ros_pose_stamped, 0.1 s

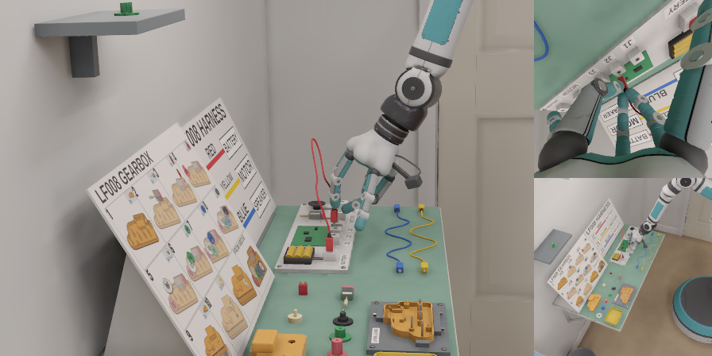R 676 -90 73, 52 -17 -84, 80 -25 55, 6, tips 0 -11 147, 112 -37 129, 7 9 147, -7 9 147, -113 -37 129. Camera 1033 1455 521, -14 -96 -24, -99 15 -4
pose: {position: {x: 0.6756, y: -0.0900, z: 0.0726}, orientation: {x: 0.773, y: 0.567, z: 0.169, w: 0.231}}
gripper: {position: 0.0065}
thumb: {thumb_x: 0.0000, thumb_y: -0.0110, thumb_z: 0.1468}
index: {index_x: 0.1125, index_y: -0.0368, index_z: 0.1293}
middle: {middle_x: 0.0068, middle_y: 0.0091, middle_z: 0.1470}
ring: {ring_x: -0.0066, ring_y: 0.0092, ring_z: 0.1467}
little: {little_x: -0.1132, little_y: -0.0369, little_z: 0.1288}

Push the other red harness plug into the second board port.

pose: {position: {x: 0.6756, y: -0.0891, z: 0.0687}, orientation: {x: 0.772, y: 0.567, z: 0.169, w: 0.232}}
gripper: {position: 0.0000}
thumb: {thumb_x: 0.0000, thumb_y: -0.0116, thumb_z: 0.1467}
index: {index_x: 0.1119, index_y: -0.0363, index_z: 0.1299}
middle: {middle_x: 0.0012, middle_y: 0.0081, middle_z: 0.1455}
ring: {ring_x: -0.0009, ring_y: 0.0087, ring_z: 0.1445}
little: {little_x: -0.1132, little_y: -0.0363, little_z: 0.1288}
